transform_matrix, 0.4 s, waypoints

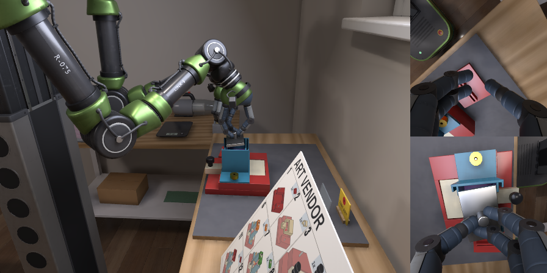R 461 110 169, 0 -1 -100, -100 2 0, 0, tips 0 -8 143, 12 15 147, -12 -2 143. L 415 340 124, 0 -1 -100, 70 71 0, 16, tips 0 17 145, 12 -16 147, -12 -16 147. Base. Camera 481 -717 506, -13 91 -39, 99 12 -5
right matrix: -0.023 -1.000 -0.002 0.461 -1.000 0.023 -0.013 0.110 0.013 0.002 -1.000 0.169; gripper: 0.000; thumb: 0.000 -0.008 0.143; index: 0.012 0.015 0.147; middle: -0.012 -0.002 0.143
left matrix: -0.710 0.705 -0.001 0.415 0.705 0.709 -0.006 0.340 -0.004 -0.005 -1.000 0.124; gripper: 0.016; thumb: 0.000 0.017 0.145; index: 0.012 -0.016 0.147; middle: -0.012 -0.016 0.147
base: 0.000 0.000 0.000

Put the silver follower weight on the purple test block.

right matrix: -0.051 -0.998 -0.039 0.463 -0.998 0.052 -0.035 0.110 0.037 0.037 -0.999 0.168; thumb: 0.000 0.012 0.133; index: 0.012 -0.010 0.134; middle: -0.012 -0.011 0.137
left matrix: -0.709 0.705 0.000 0.415 0.705 0.709 -0.006 0.340 -0.004 -0.005 -1.000 0.124; gripper: 0.015; thumb: 0.000 0.017 0.146
